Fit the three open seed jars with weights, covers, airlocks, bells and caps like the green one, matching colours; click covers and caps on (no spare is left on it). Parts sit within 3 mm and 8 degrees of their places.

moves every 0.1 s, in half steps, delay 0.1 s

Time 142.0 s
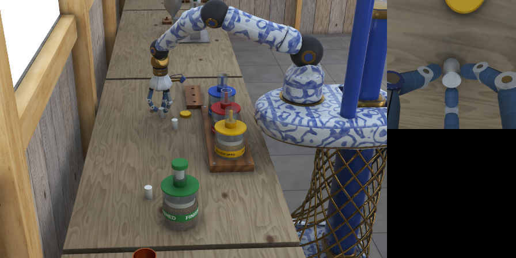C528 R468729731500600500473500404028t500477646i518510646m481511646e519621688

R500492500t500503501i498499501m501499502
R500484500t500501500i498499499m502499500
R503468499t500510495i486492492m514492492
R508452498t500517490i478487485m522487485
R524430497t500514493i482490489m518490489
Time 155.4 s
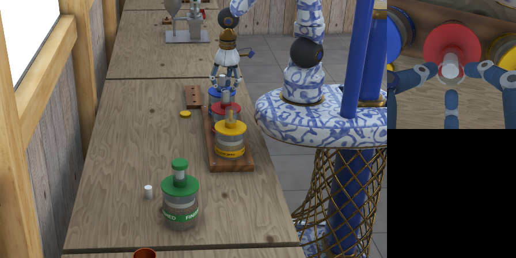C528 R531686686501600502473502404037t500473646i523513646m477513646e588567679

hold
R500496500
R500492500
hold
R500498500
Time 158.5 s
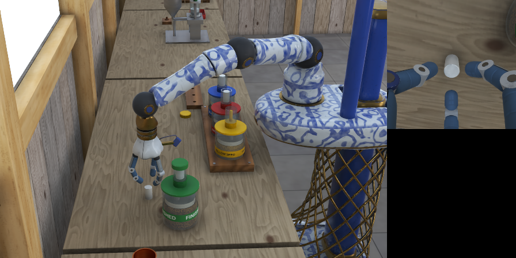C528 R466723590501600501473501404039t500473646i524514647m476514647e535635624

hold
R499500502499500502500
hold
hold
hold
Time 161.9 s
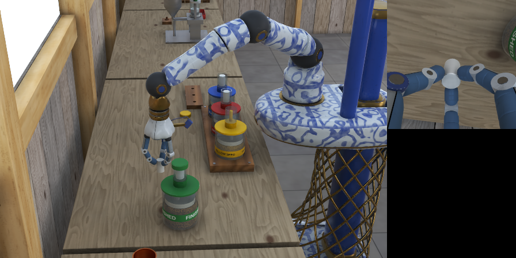C528 R477708601499600500473499404019t500482646i515508646m484509646e546609626

R581424573t500505498
R583430574i494497498e575414550
R585432575i495497498
R586436576
R587440579
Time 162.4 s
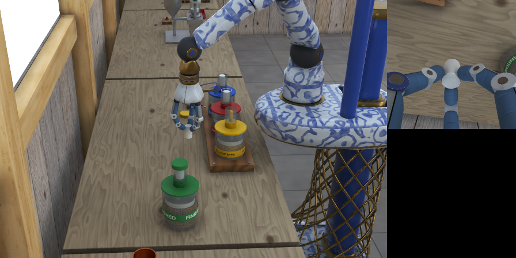C528 R499688620499600499473499404019t500482646i515509646m484509646e566583639

R588444580t500504498m505497497
R590450578
R586458576m505497498
R573476567t500505498i494497497m506496498
R559494556t500506498i493496497m507495497
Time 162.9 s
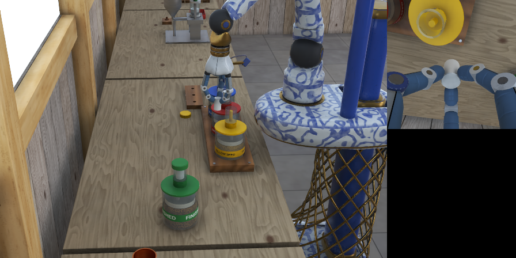C528 R523675640499600499473499404020t500482646i515508646m484509646e586568668

R539510535i492496496m508495496
R521518519i493496496
R507514507i494496497m507496497
Rt500505498m506496497
Ri495497498
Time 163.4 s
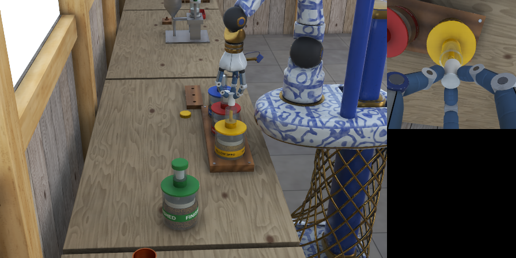C528 R533677649500600500473500404019t500482646i514508646m484508646e591567679

R500500500
Rm506497498
R503506499508500503500t500504498i495497498m505497498
R504512498513500506500
R502518497508500506500
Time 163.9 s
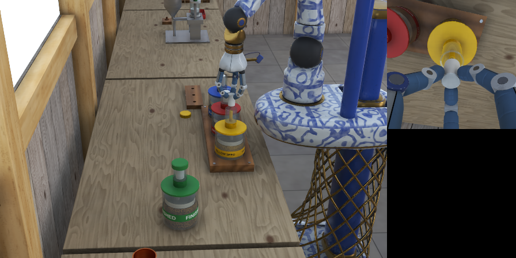C528 R533678649499600504473503404020t500482646i515508646m484509646e591567678

R500524500
R499528502m506496497
R500528500t500505498
R500524500
R500518500
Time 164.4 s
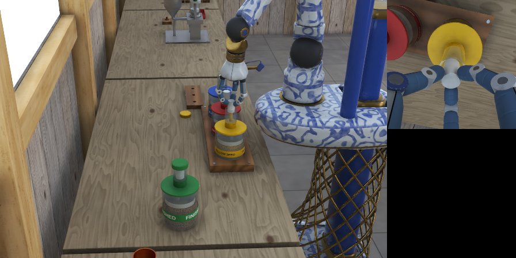C528 R533684648497600506473505404020t500482646i515508646m484509646e589567673

hold
R500502500
hold
hold
Rt500502499i497498499m503498499
Rt500501500i499500500m501500500
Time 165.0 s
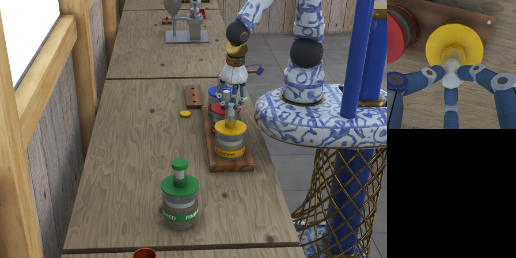C528 R533686648497600506473505404020t500482646i515508646m484509646e588567670

Rt500499500i501500500m499501500
Rt500498500i502501500m498501500
Rt500497500
Rt500497500i503502500m497501500
Rt500493500i507504500m494504500
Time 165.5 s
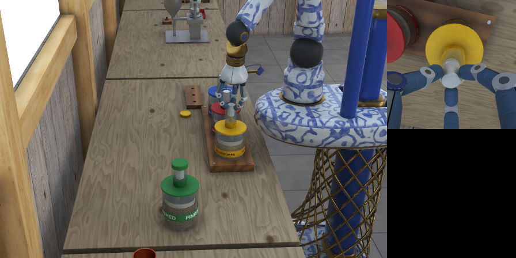C528 R533686648497600506473505404025t500479646i517509647m482510647e588567670

Ri507504500
hold
hold
Rm499501500
hold
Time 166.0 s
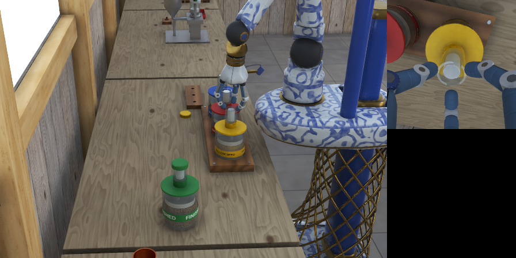C528 R533686648497600506473505404039t500472646i524514647m476514647e588567670

R500498500
R500492500
R500492500
hold
hold
R496490502500502500500t500497500i503502500m497501500
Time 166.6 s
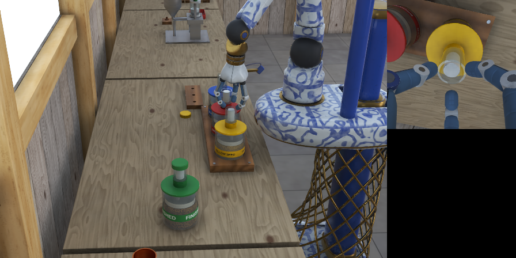C528 R533685648497600506473505404039t500472646i524514647m476514647e588567671

R489480505500504500500t500491500i508505500m492504500
R467478514500512500500t500489500i510506500m490506500
R440484522499522502500t500491500m492505500
R412496535499534502500
R396510549497542501500e437524425
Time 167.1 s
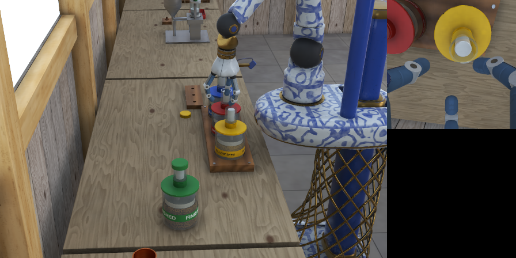C528 R524681652497600506461504408061t500461646i533519647m467519647e587567670

R391524563496548502500e420534425
R394534574498552503500
R402542586498556503500
R415550595498558503500
R432554603498558503500
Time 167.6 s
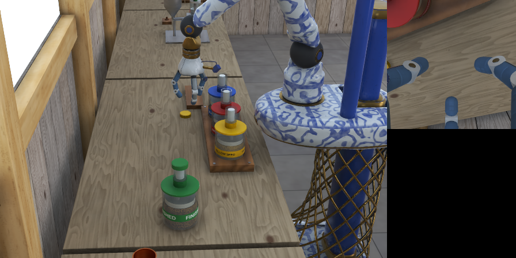C528 R497689671499600504423502436063t500461646i534520647m466520647e564577654

R446558611498558503500
R463560614498556503500e417554527
R479562618498556503500e425554537
R495564619498554503500e434550550
R506566621499550502500
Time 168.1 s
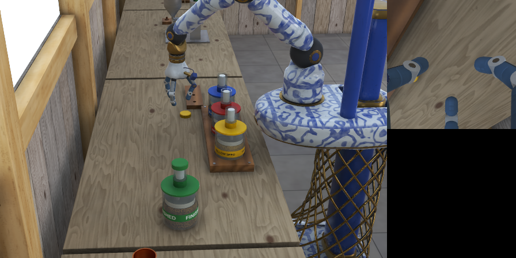C528 R486705701500600502401500483063t500461646i534520647m466520647e540592660

R514568617499546502500
R522570608499542502500
R525564589500534500500
R525558571500526500500
R515548546499516502500e478536533
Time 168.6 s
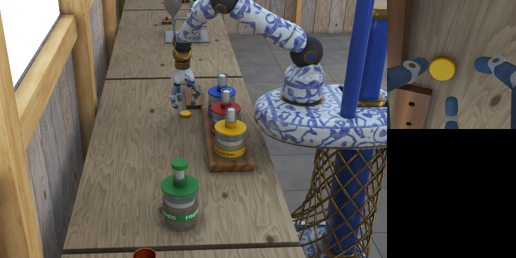C528 R491723729501600500402501521063t500460646i534520647m466520647e526605677

R510536525500510500500e485528519
R504520508e494512506
hold
hold
hold
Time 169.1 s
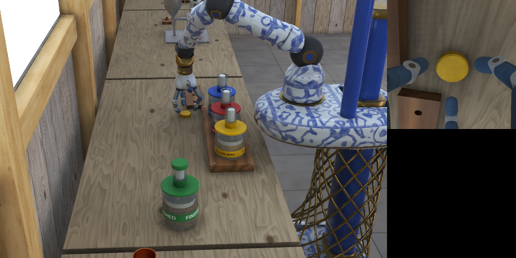C528 R493729734501600500404501528063t500460646i534520647m466520647e523611683

R499512502
R499524502501500503500
R498530499
R500530500
R500518500
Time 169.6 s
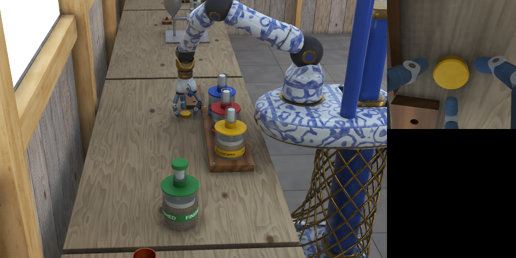C528 R493735734500600500404500528063t500460646i534520647m466520647e522614684

hold
hold
R500502500t500502500i497499500m502499500
Rt500508500i493496500m507496500
Rt500503500i499499500m501499500
Rt500507499i491495498m509495498
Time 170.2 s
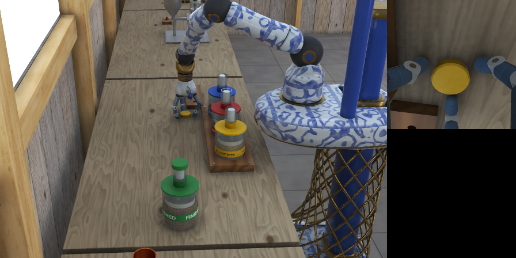C528 R492736734499600500404499528056t500465646i531518647m469518647e521615685

Rt500515496i480488493m520489493
Rt500523491i470483486m529483486
R500500500t500521491i474485486m526485486
Rt500516494i481490491m519489491
R500494500t500515495i482490492
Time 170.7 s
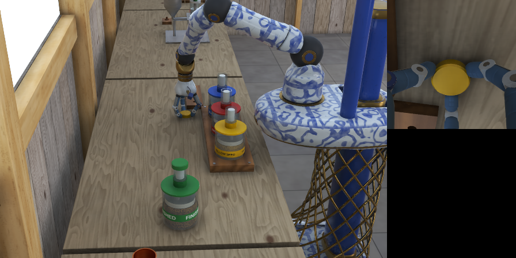C528 R492736734500600500404499528040t500471645i524513645m476514645e521615685

R500484500t500514495m518489492
R500472493
R498460482
R496446459i483491493m517490492
R496436437t500514495e526456438
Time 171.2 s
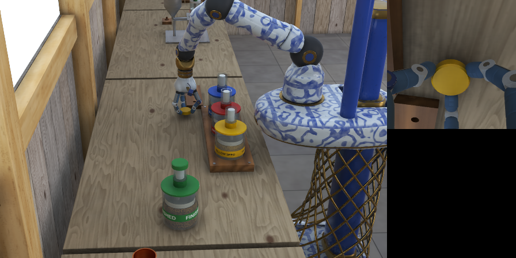C528 R492731732499600500404499528040t500471645i524514645m476514645e523611683

R499430415
R501426400m517490493
R508426393
R515426390
R526428392e576448433
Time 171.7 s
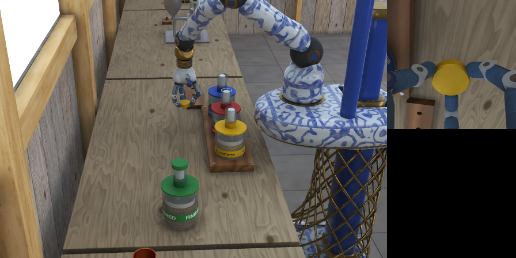C528 R493710706499600500404499528041t500471645i524514645m476514645e539593660

R535428393t500513495i484491493m516490492e587448438
R545430396
R553432398
R564434403
R572440409
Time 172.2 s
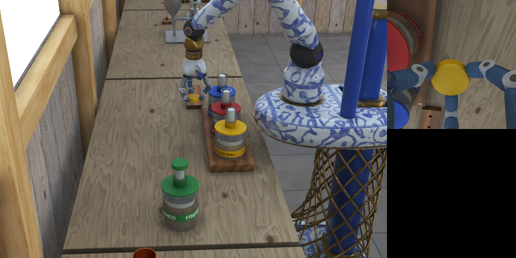C528 R502693681499600500404499528041t500471645i524514645m476514645e560581650

R580446416e614456523
R582450423e609458553
R572464442e578466573
R555480460500500500500e553478561
R546488466e546492518
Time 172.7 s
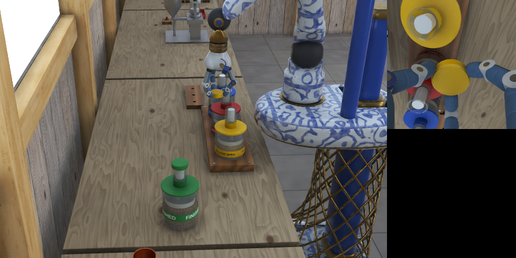C528 R524680659499600500404499527041t500471645i524514645m476514645e591568663

R540498472e537500488
R532508480e523504484
R517510492e510502492
Re501502498
hold
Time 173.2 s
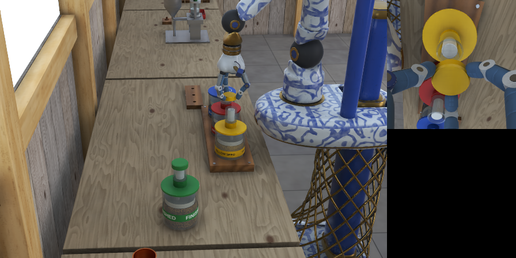C528 R532680654499600500404499528041t500471645i524514645m476514645e597568660

hold
R502504489
R507510478
R507516476
R506522480
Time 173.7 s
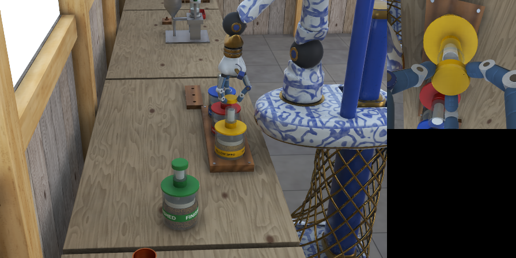C528 R532682651499600501404499527041t500471645i524514645m476514645e596569660

R504522491
R501520498
R500512500i484490493m516489493
hold
hold
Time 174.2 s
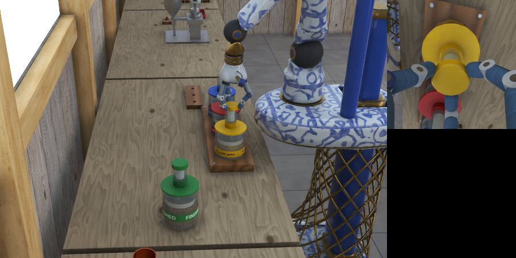C528 R533687649499600500404499527041t500470645i524513645m476514645e593569657

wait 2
R500504500
R500508500
R500508500
R500508500
R500506500
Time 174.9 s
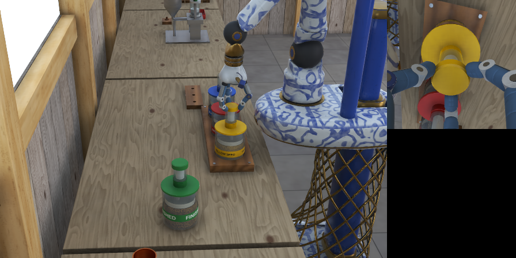C528 R533688649499600500404499527041t500470645i524513645m475514645e593570656

hold
hold
hold
hold
hold
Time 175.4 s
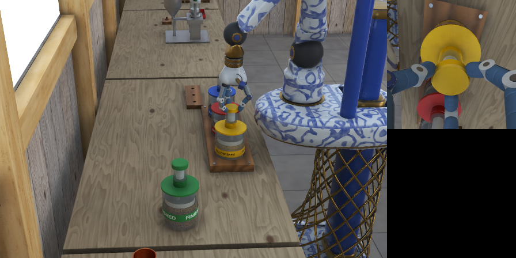C528 R533689649499600500404499527041t500470645i524513645m475514645e592570655

hold
R500502500501500498500t500507498i492495497m508494497
Rt500501500i499500500m501500500
Rt500499500i501500500m499500500
Rt500498500i501501500m499501500
R500496500t500498500i502501500m499501500
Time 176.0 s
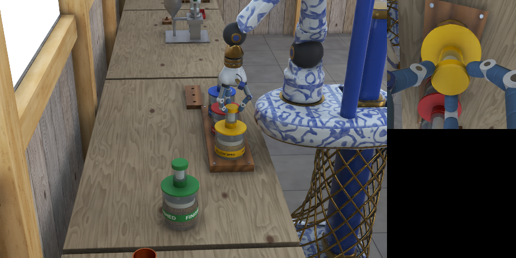C528 R533689649500600501404500527044t500468646i525514645m474515645e592570654

R500490500
R500478500
R502472501498500499500i502501500m498501500
R502480501t500499501i502501501
Rt500498501i503502501m497502501
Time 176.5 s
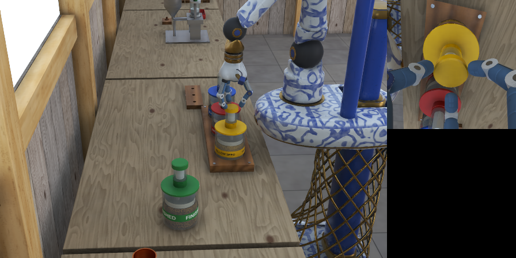C528 R533684649500600500404500527048t500467646i527516645m473516646e594569659

hold
hold
Rt500503500i498499500m502499500
Rt500509500i493496500m507496500
Rt500512500i490494500m510494500
Rt500512500i490494500m510494500
